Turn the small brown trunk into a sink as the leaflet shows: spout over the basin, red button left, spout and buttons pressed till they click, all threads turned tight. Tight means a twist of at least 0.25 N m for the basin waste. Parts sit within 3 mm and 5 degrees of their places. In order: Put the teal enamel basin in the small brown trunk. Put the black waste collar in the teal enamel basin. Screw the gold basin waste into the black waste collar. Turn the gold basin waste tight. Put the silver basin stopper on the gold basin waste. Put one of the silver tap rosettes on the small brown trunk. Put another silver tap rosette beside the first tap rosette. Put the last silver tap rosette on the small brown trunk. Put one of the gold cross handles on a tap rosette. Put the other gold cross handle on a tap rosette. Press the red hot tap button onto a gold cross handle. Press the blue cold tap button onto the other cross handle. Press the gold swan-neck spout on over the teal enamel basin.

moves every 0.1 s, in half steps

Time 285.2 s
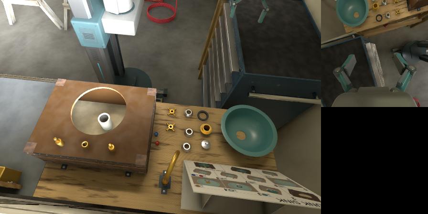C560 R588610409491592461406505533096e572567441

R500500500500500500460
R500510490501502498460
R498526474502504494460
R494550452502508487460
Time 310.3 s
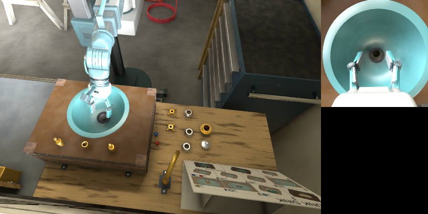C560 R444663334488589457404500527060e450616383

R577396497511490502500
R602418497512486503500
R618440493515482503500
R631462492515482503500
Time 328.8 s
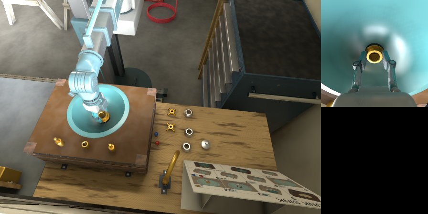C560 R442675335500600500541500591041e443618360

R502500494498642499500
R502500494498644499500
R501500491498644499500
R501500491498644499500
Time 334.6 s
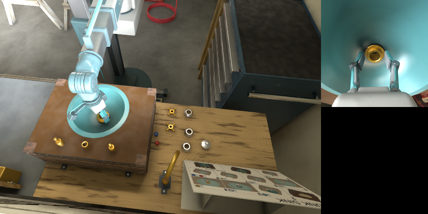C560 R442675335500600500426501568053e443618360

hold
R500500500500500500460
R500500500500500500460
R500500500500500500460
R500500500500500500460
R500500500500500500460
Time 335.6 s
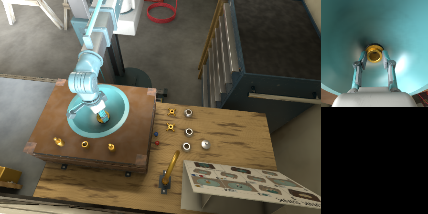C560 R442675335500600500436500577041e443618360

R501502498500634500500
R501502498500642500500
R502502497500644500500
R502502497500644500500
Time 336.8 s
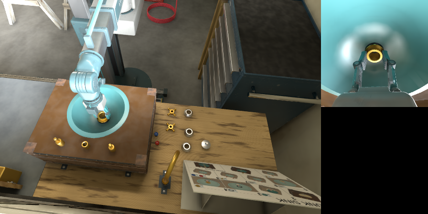C560 R442675335500600500598500480040e443618360

R499500494498644499500
R499500494498644499500
R496500495498644499500
R496500495498644499500
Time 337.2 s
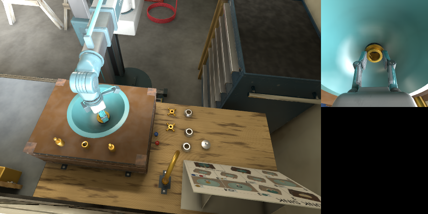C560 R442675335500600500550500414040e443618360

R496500495498644499500
R498500496498644499500
R498500496500644500500
R498500496500642500500
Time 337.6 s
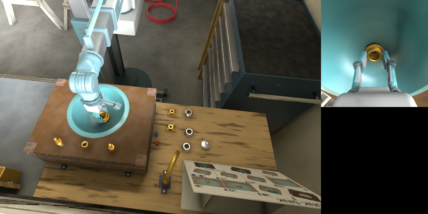C560 R442675335501600500469500405040e443618360

R498500496500642500500
R498500496500618500500
R498500496500574500500
R498500496500534500500
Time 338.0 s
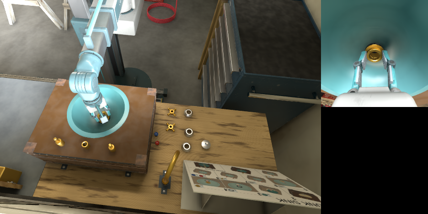C560 R442675335500600500415500447040e443618360

hold
hold
hold
R498500496500500500514
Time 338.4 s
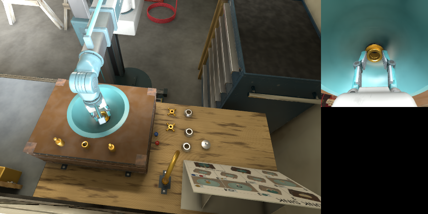C560 R442675335500600500413500451040e443618360

hold
hold
hold
hold
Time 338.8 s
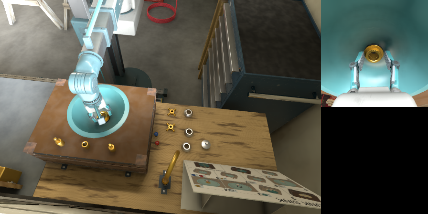C560 R442675334500600500413500451054e443618359

hold
R499500502500492500500
R499500502500454500500
R500500500499410502500
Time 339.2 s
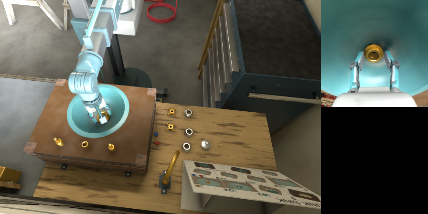C560 R442675335500600500421500439054e443618360

R500500500499376502500
R500500500500362500500
R500500500500358500500
R500500500500358500500
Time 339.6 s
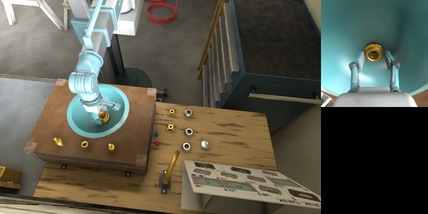C560 R442675335500600499488499401054e443618360

R500500500500358500500
R500500500500358500500
R500500500500358500500
R500500500499358502500
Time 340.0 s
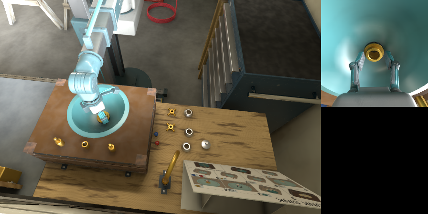C560 R442675335501600500566499425054e443618360

R500500500499358502500
R500500500499358502500
R500500500500358500500
R500500500500358500500
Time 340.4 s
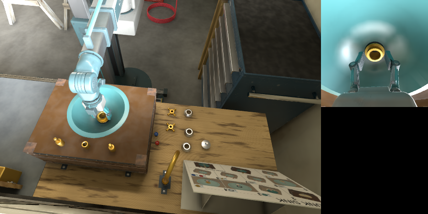C560 R442675335500600499600500498054e443618360

R500500500500358500500
R500500500499358502500
R500500500499358502500
R500500500499358502500
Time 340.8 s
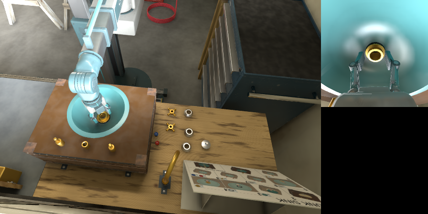C560 R442675335500600499568500573054e443618360

R500500500502358501500
R500500500502358501500
R500500500500358500500
R500500500500358500500
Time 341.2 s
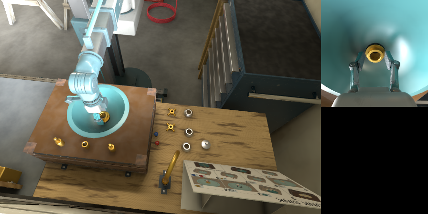C560 R442675335500600500491500600054e443618359

R500500500500358500500
R500500500499366502500
R500500500500404500500
hold
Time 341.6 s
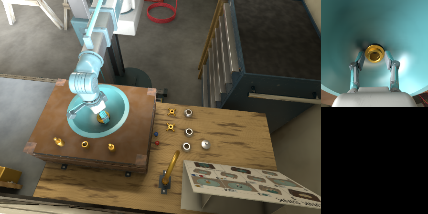C560 R442675335500600500429500570054e443618360

R500500500500484500500
hold
hold
R500500500500500500460
R500500500500500500460
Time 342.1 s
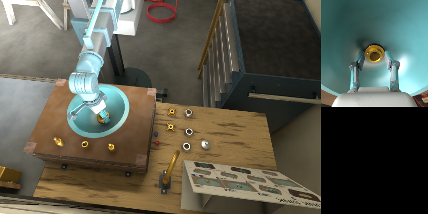C560 R442675335500600500426500568054e443618360

R500500500500500500460
hold
R500500500500500500460
R501500498498500499490
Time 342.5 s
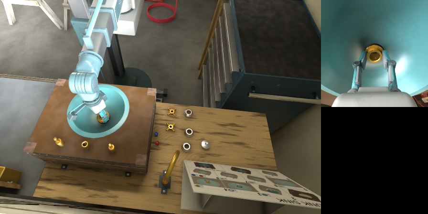C560 R442675335500600500426500568041e443618360

R501500498498508499490
R501500498498546499490
R501500498500592500500
R501500498500626500500
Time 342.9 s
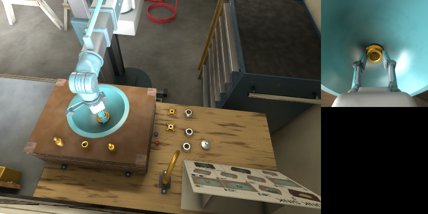C560 R442675335500600500451500587041e443618360

R501500498498638499500
R502500497498642499500
R502500497498644499500
R502500497498644499500
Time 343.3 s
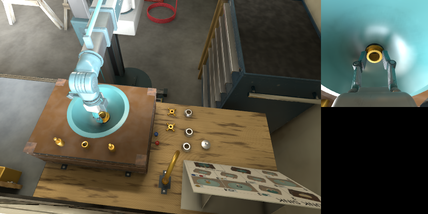C560 R442675335500600500531500595041e443618360

R503500495498644499500
R502500494498642499500
R502500494498644499500
R500500493498644499500
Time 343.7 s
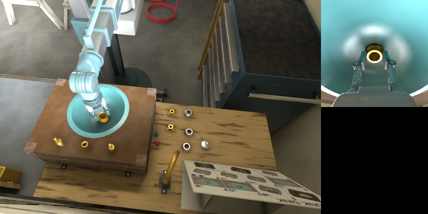C560 R442675336500600500591500541041e443618360

R501500491498644499500
R501500491498644499500
R498500492498644499500
R498500492498644499500
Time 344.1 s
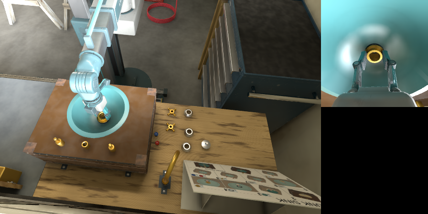C560 R442675336500600500591500459041e443619360

R497500491497642501500
R496500492499642502500
R496500492499644502500
R495500494499644502500
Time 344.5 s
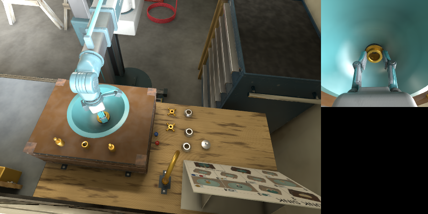C560 R443675335501600500531500405041e443619360

R495500494499644502500
R493500496499644502500
R493500496500644500500
R495500497500644500500
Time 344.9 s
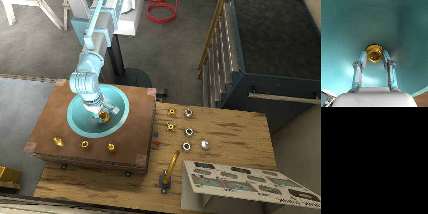C560 R443675335501600499450500413041e443619360

R494500498500636500500
R494500498502598501500
hold
R496500499
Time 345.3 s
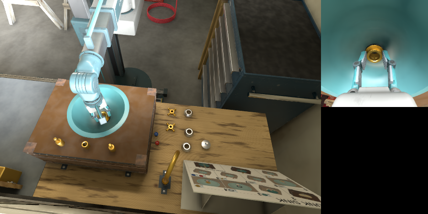C560 R442675335500600499414500450041e443619360

hold
hold
R496500499500502500512
hold
hold
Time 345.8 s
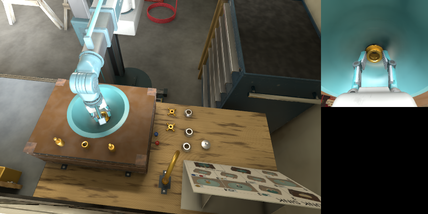C560 R442675335500600499413500451045e443619360

hold
R500500500500492500500
R500500500500452500500
R500500500500408500500
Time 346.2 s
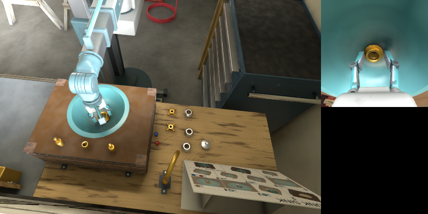C560 R442675334500600499417500445053e443619360

R500500500500376500500
R500500500499362502500
R500500500499360502500
R502500501499358502500
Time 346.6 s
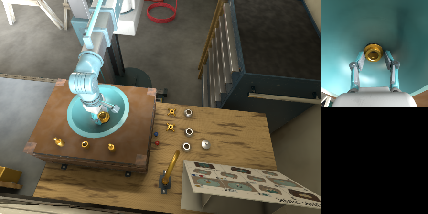C560 R442675334500600499478499403053e443619360

R502500501502358501500
R500500500502358501500
R500500500500358500500
R500500500500358500500
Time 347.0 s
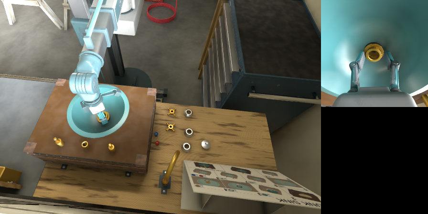C560 R442675335500600500557500418053e443619360

R500500500500358500500
R500500500500358500500
R500500500500358500500
R500500500500358500500
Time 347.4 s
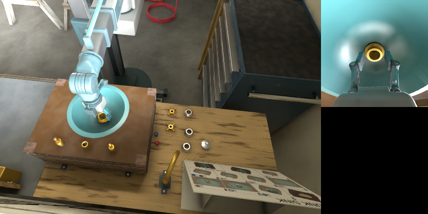C560 R442675335500600500599499488053e443619360

R500500500499358502500
R500500500499358502500
R500500500499360502500
R500500500500360500500
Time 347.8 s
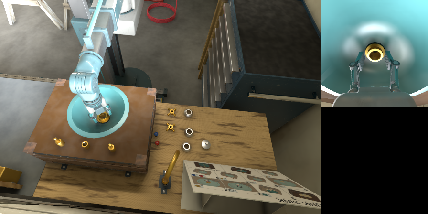C560 R442675335500600499576500565053e443619360

R500500500500358500500
R500500500500358500500
R500500500500358500500
R500500500499358502500
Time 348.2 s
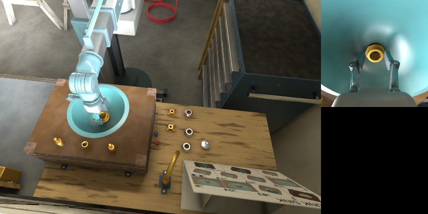C560 R442675335501600499502500600053e443619360

R500500500499358502500
R500500500499358502500
R500500500500358500500
R500500500500366500500
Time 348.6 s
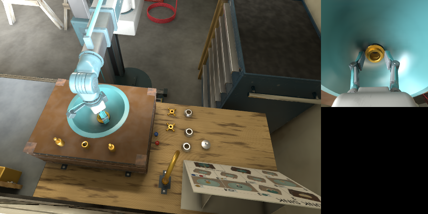C560 R442675335500600499427501569053e443619360

R500500500500406500500
R500500500500450500500
hold
hold
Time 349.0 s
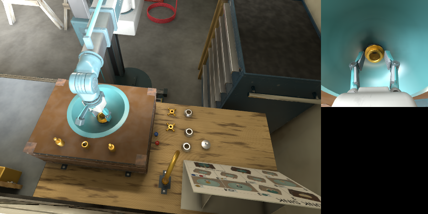C560 R442675335500600499406501533053e443619360

hold
R500500500500500500460
R500500500500500500460
R500500500500500500460
R500500500500500500460
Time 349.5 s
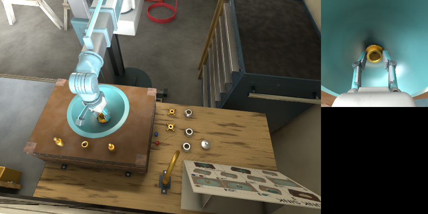C560 R442675335500600500406501533040e443619360

R500500500500500500460
R500500500500500500490
R500500500500508500490
R500500500500546500490
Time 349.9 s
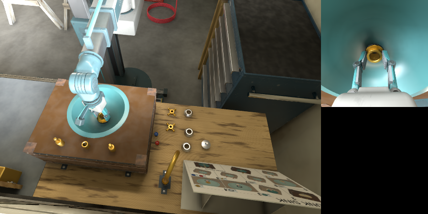C560 R442675335500600500406501535040e443619360

R500500500500592500500
R500500500500626500500
R500500500500638500500
R501500498500640500500
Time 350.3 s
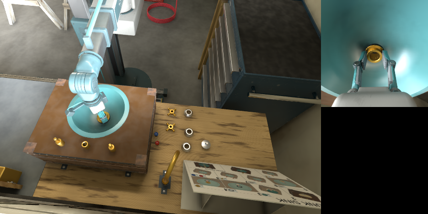C560 R442675335500600499451501587040e443619360

R501500498500642500500
R502500497500642500500
R502500497500642500500
R503500495500642500500
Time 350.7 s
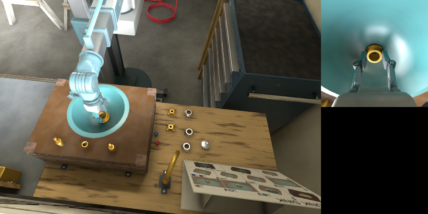C560 R442675335500600500532500595040e443619360

R502500494499642497500
R502500494498642499500
R502500494498642499500
R501500491498642499500
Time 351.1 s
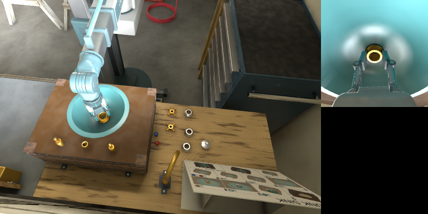C560 R442675336500600500592500540040e443619360

R501500491498642499500
R500500490498642499500
R498500492498642499500
R498500492498644499500
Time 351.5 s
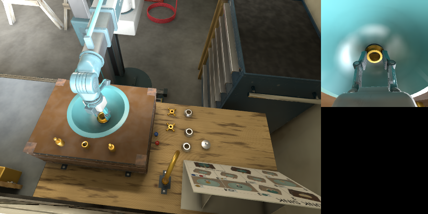C560 R442676336500600501591500459040e443619360

R497500491497644501500
R496500492497642501500
R496500492499642502500
R495500494499642502500
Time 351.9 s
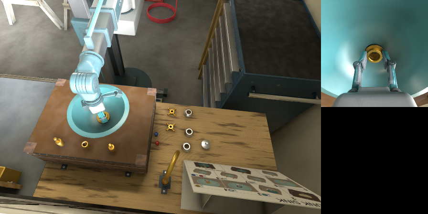C560 R443676335501600500530500405040e443619360

R495500494499642502500
R493500496499642502500
R493500496499634502500
R495500497499596502500
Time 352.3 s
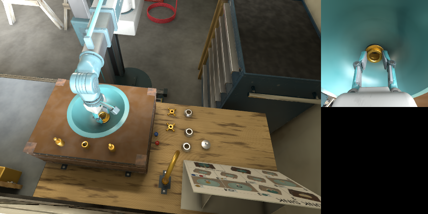C560 R443676335501600500452500412040e443619360

R494500498499552502500
hold
hold
hold
R495500497502504501513
